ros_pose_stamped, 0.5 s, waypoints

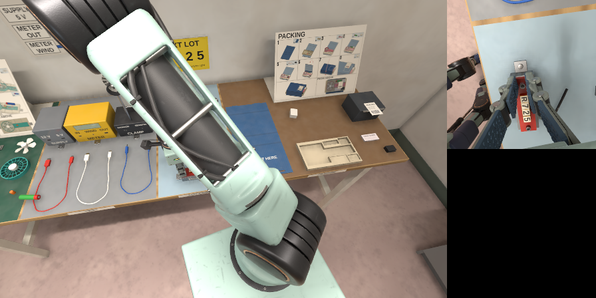R 395 122 53, 1 0 -100, 100 -5 1, 15. Base. Camera -14 110 754, 52 -19 -83, -35 -94 0
pose: {position: {x: 0.3952, y: 0.1215, z: 0.0534}, orientation: {x: 0.725, y: 0.689, z: 0.004, w: 0.001}}
gripper: {position: 0.0153}
base: {forward: 0.0000, left: 0.0000, turn_left: 0.000}

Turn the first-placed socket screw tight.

pose: {position: {x: 0.3908, y: 0.1213, z: 0.0535}, orientation: {x: 0.450, y: 0.893, z: 0.005, w: 0.002}}
gripper: {position: 0.0003}
base: {forward: -0.0001, left: 0.0000, turn_left: 0.000}
